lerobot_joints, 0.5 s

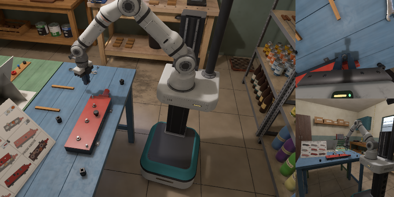R joints 77 39 97 0 44 -155, 184 -549 102, 0 0 -100, -98 22 0, 16. Torso joints 551. Base. Camera 1042 67 898, -70 -19 -68, -27 96 1
{"j1.pos": 77.2, "j2.pos": 39.1, "j3.pos": 97.3, "j4.pos": 0.0, "j5.pos": 43.8, "j6.pos": -154.6, "grip.pos": 15, "t1.pos": 551.1, "forward.pos": 0.0, "left.pos": 0.0, "turn_left.pos": 0.0}

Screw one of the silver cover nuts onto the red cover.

{"j1.pos": 69.1, "j2.pos": 35.0, "j3.pos": 108.0, "j4.pos": 0.4, "j5.pos": 37.3, "j6.pos": -163.3, "grip.pos": 6, "t1.pos": 551.1, "forward.pos": 0.2, "left.pos": 0.0, "turn_left.pos": 0.0}
